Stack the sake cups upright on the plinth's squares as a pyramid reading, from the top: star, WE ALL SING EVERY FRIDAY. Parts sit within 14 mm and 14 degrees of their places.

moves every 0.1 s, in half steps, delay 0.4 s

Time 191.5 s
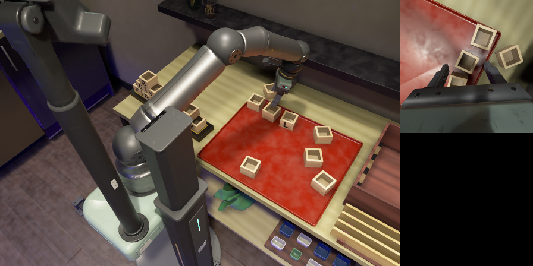C550 R558727487476597504515500599078e509627437

R494506503500498498500
hold
hold
R511496493500514498506
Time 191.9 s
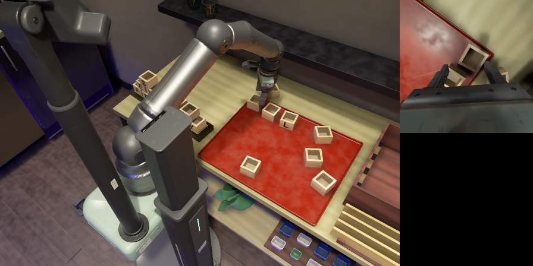C550 R548736497487599500498500600078e503626444

R518490484500528496500
R520488482500532496500
R520490482499532494500
R520492482499532494500
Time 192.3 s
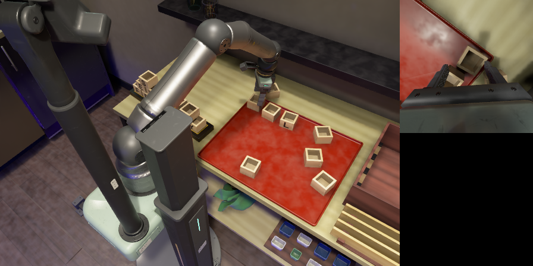C550 R547736497488599500497500600078e503626445

R520490482499532494500
R520490482498530496500
R518492482498530496500
R520492482498532496500
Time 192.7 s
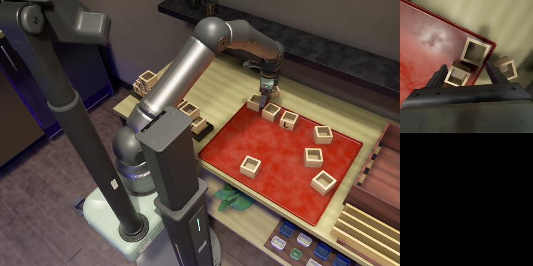C550 R551734493491600502520500598084e501623443

R520490482496532496500
R520490482496532496500
R518490482496528496500
R511494487498516496500
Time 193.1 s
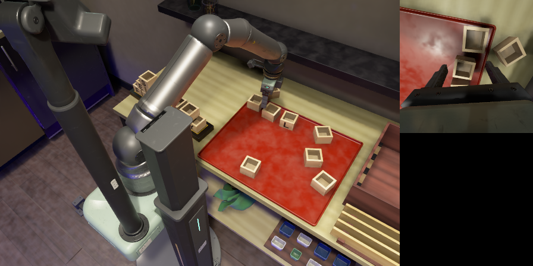C550 R556732489496600502543500590084e500621443

R502498496500506498500
hold
hold
R500538502498498500500
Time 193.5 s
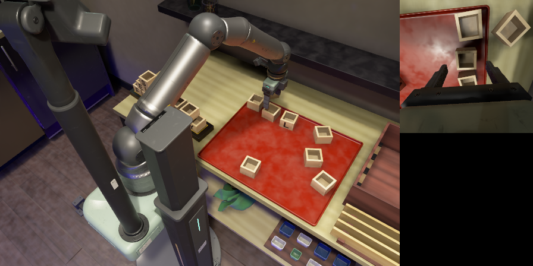C550 R560730485499600501563500577084e498620443

R498574502
R498574502498500502500e516540524
R500552498
R500532500
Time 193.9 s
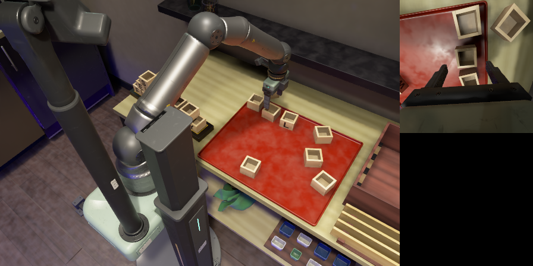C550 R560730485500600501566499575084e498619443

R500518500
R500506500
hold
R500500500500500500460
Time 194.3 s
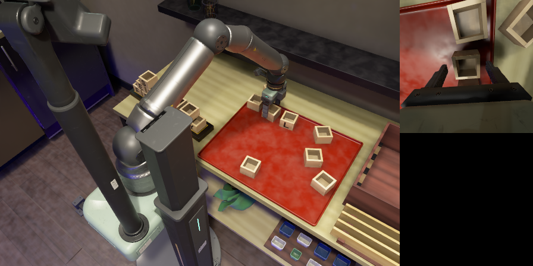C550 R560744485500600499565501576084e502628448

R500500500500500500460
R500500500500500500460
R500500500500500500460
R500500500500500500490
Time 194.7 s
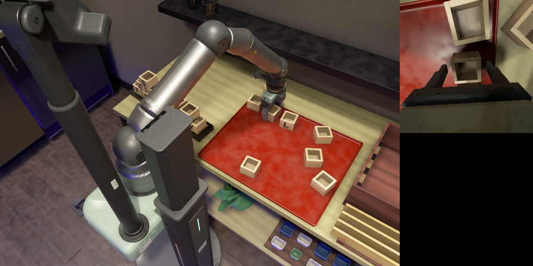C550 R560747485500600499565501576084e502629448

R500500500500500500490
R500496500500500500490
R500480500500508500500
R500462500500518500500
R500454500500528500500
R496456500500536500500
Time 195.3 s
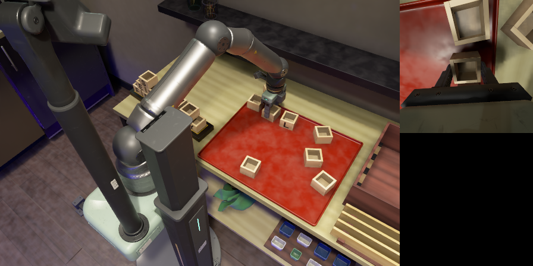C550 R560747485500600499565501576056e502629448

R488460501500538500500
R480464498500538500500
R472468499500538500500
R466474499500538500500
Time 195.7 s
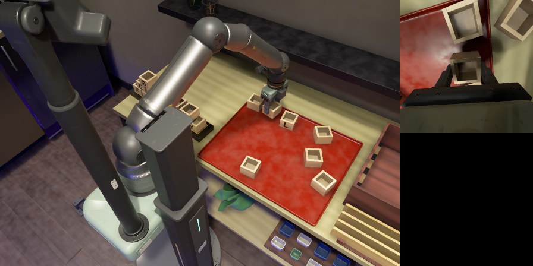C550 R560740485500600499575501567056e500625448

R464478500500538500500
R462480500500536502500
R460482498498538502500
R460484498498538500500
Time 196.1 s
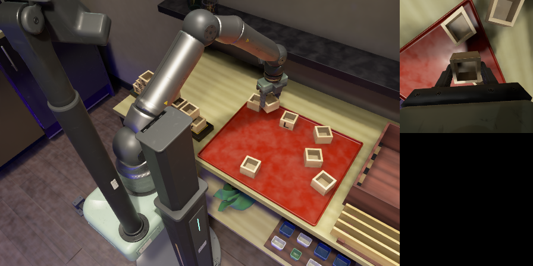C550 R556731485500600500591500542056e493619448

R460488500500538500500
R458488498500538500500
R458488498500536500500
R458490500500536500500
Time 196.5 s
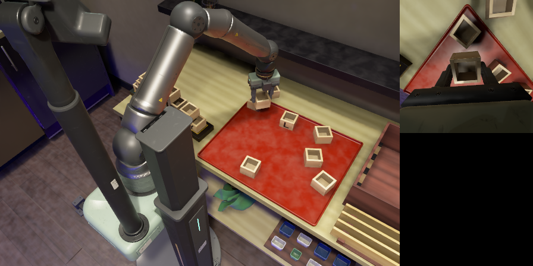C550 R547727484499600500599501513056e485613449

R460490500500538502500
R458490500500538502500
R458490498500538500500
R458490498498538500500
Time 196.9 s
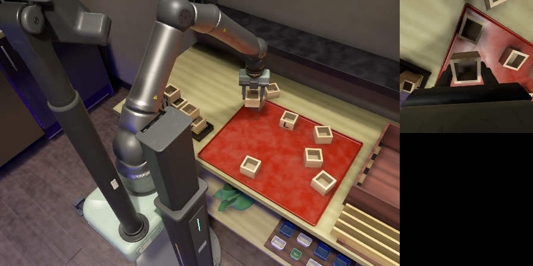C550 R538724484500600500599500484056e477609449

R458490498500538500500
R458490498500536500500
R458488498500536500500
R458490500500538500500
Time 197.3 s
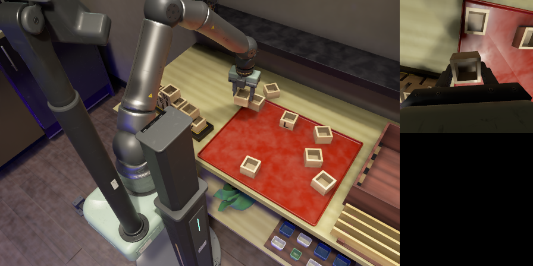C550 R529722484499600500590501456056e469605449

R458490500500538502500
R458490500500538502500
R458490498498538500500
R458490500500538500500
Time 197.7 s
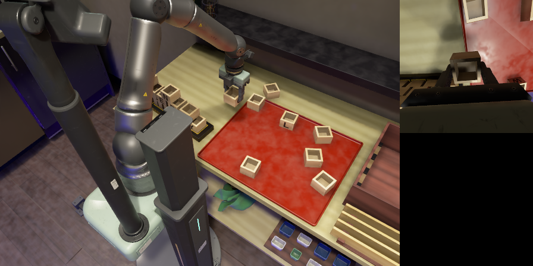C550 R519719484500600500573500432056e461601447

R458490500500538500500
R458490498500538500500
R458488498500536500500
R460490498500536500500
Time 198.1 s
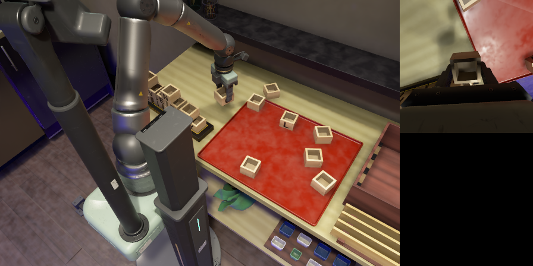C550 R510717483499600500550500413056e454599446

R460490500500538500500
R458490500500538502500
R456490498500538502500
R458490498498538500500
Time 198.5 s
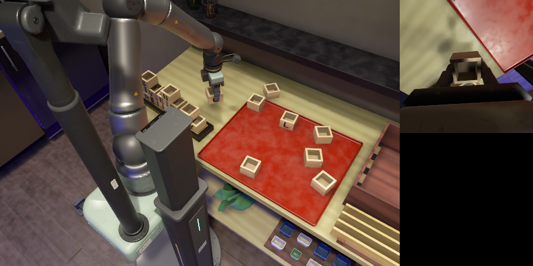C550 R500715483500600501523501403056e446596442

R458490500498538500500
R458490500500538500500
R458490498500538500500e468494481
R458490498500538500500e468496481
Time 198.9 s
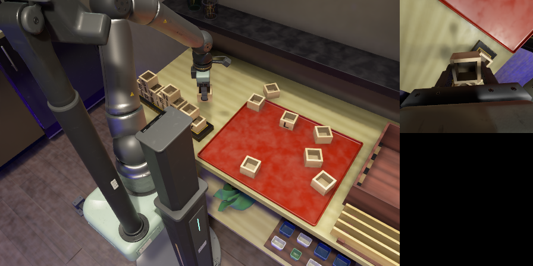C550 R491713483499600501493501400056e439594439

R458490500500538500500e472494479
R460488498500538500500
R460490498500536500500
R462492500500534500500
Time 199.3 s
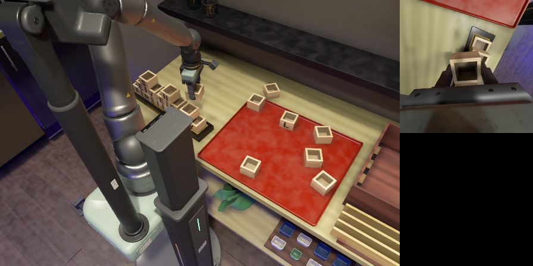C550 R482710483500600500464500407056e433592435

R478494500500520500500
R494498499500506500500
R500500500
hold
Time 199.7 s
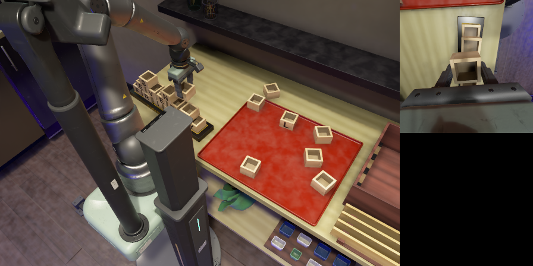C550 R472708482500600501439501421056e427591430

R500504500
R498528500
R498552500498502502500
R500554498
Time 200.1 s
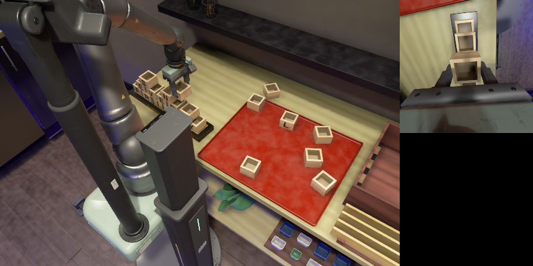C550 R469707482500600501432501427056e425591428

R500542498
R500528500
R500518502
R500510500
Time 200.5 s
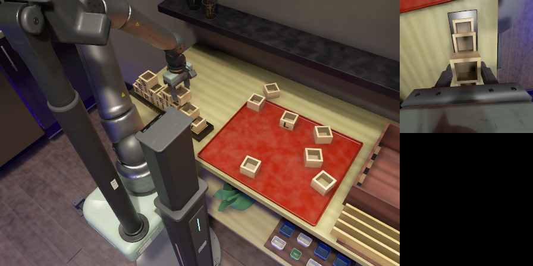C550 R469715482500600499431499427056e424593434

R500506498500500500518
R500502500
hold
hold
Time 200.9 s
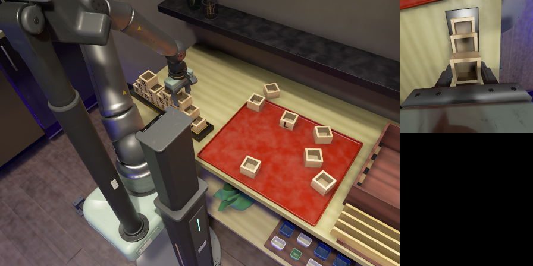C550 R469721482499600500431499428056e424596440

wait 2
R500476500
R504448500502500498500
R514428497502498498500
R532424497500496500500
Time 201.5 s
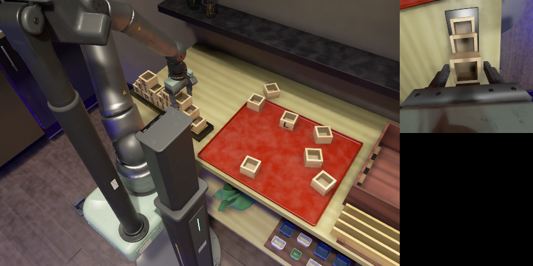C550 R469721482500600500431499428074e424596440

R561450494498494500500
R587484492498494500510
R599508492500494500500
R601520490
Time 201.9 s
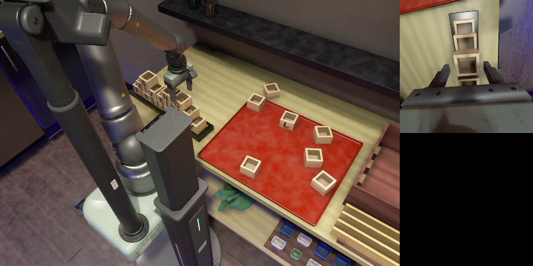C550 R470711482500600501431501427074e425592432

R599526490500494500500
R597528491500494500500
R597528491500494500500
R597526491500494498500
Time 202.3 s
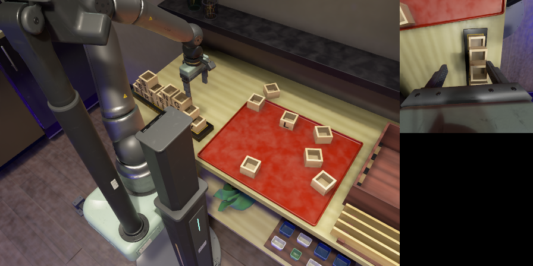C550 R488705481500600500435500424084e432592434

R597526491500494498500
R595528489500494500500
R597528491502494500500
R597526491
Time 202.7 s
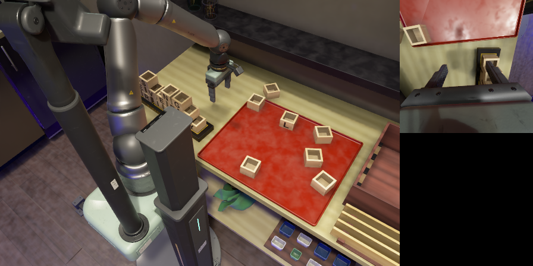C550 R510711478500600500438500421084e444599447

R597526489500496498500
R597528491500494498500
R597528491500494498500
R595526491500494500500
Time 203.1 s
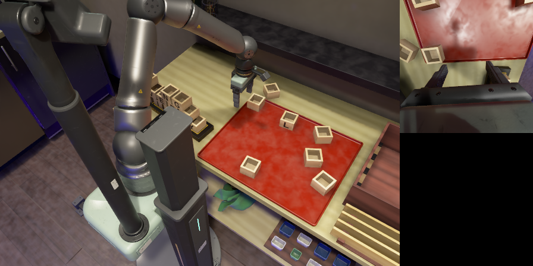C550 R532718476499600500442500419084e460608456

R593526491500494500500
R589524491502494498500
R573520493502496498500
R553516495500498500500
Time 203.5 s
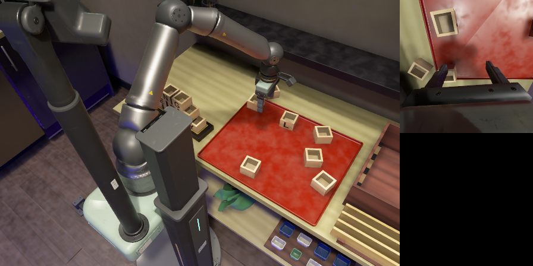C550 R554724474500600500445500416084e477619460

R526508499
R508502499
hold
R500500500
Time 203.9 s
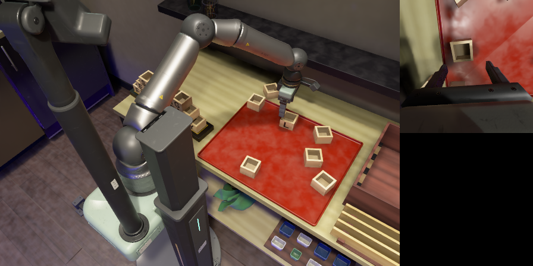C550 R573729472500600500449500414084e493630459

R500504500
R500534500500500498500
R500566502
R500568502
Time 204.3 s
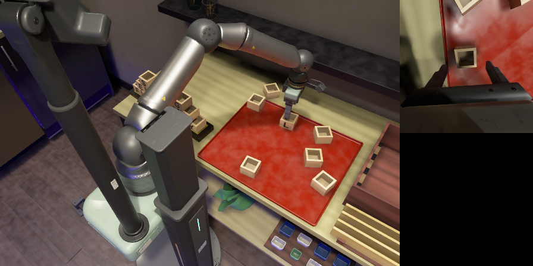C550 R576730472500600500449500414084e496633458

R500552500
R500534498
R500520500
hold
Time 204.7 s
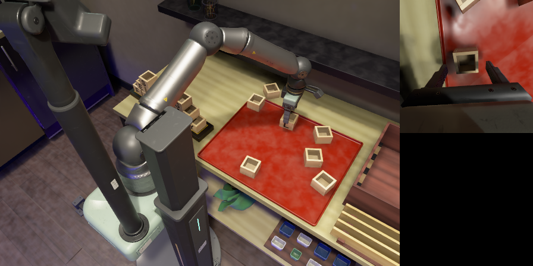C550 R576740472500600500449500414084e497636460

hold
R500500500500498500460
R500500500500498500460
R500500500500500500460
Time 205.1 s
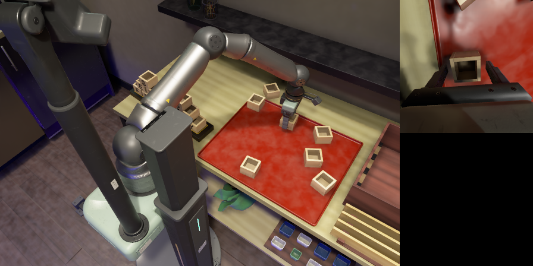C550 R576746472500600500449500414084e499641460

R500500500500500500490
R500500498500500500490
R500500498500500500490
R500496500
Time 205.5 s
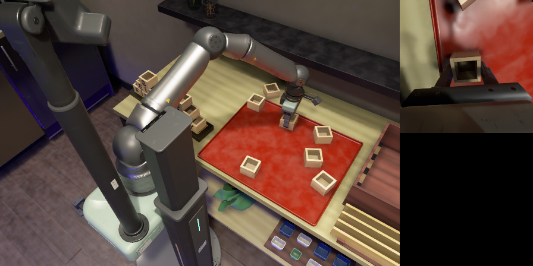C550 R576746472501600500450500414056e499641460

R500474502500502500500
R496446502
R476428504500504500500
R451424507
R429434511500504500500
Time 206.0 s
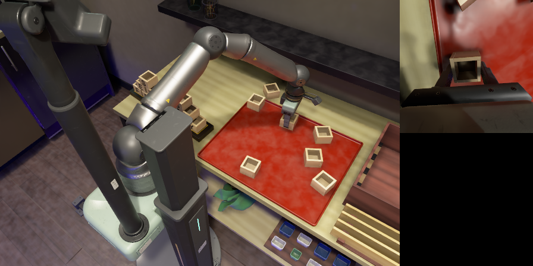C550 R576745472500600500449500414056e499641460

R412448512500506500500e421438506
R402460513498506502500
R398468516498506502500
R398470516500506500500
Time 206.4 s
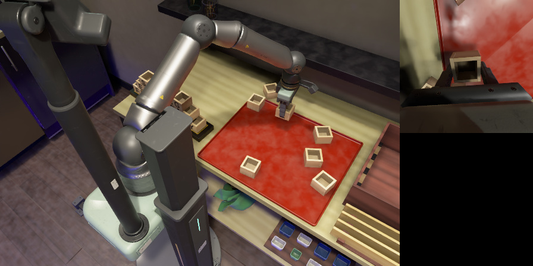C550 R569730473501600501447501415056e492630460

R396472514500504500500
R398472514500504502500
R398472514500506502500
R398472514498506500500
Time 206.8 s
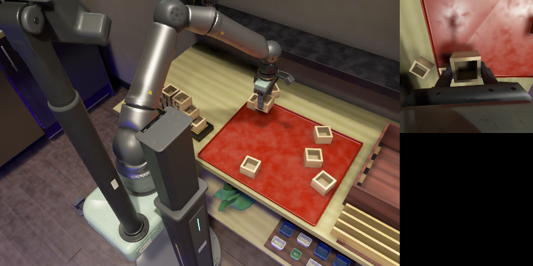C550 R547721476501600500443501418056e473617460

R398474514498506500500
R400474514500504502500
R398472514500504502500
R398472514500506500500
